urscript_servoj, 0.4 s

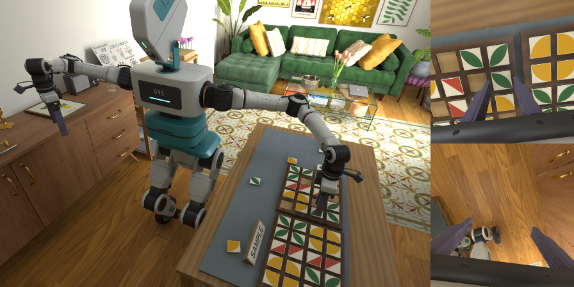R joints 127 81 -107 116 -76 105 -119, 350 -390 240, 0 0 -100, -42 -91 0, 128. L joints 99 117 -104 83 -94 83 59, 166 707 61, 0 0 -100, 100 3 0, 47. Torso joints 275. Base. Camera 951 597 818, -76 -32 -57, -40 91 2
servoj([2.2156, 1.4172, -1.8608, 2.0268, -1.3227, 1.8396, -2.0762]) # right
rq_move(0) # right
servoj([1.7332, 2.0457, -1.8186, 1.4525, -1.6365, 1.4567, 1.0248]) # left
rq_move(161) # left
set_torso([0.275])
set_base([0.000, 0.000, 0.0000])

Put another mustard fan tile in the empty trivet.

servoj([2.2154, 1.4163, -1.8609, 2.0257, -1.3224, 1.8396, -2.0765]) # right
servoj([1.7317, 1.9852, -1.7765, 1.5955, -1.6370, 1.5165, 1.2811]) # left
rq_move(145) # left
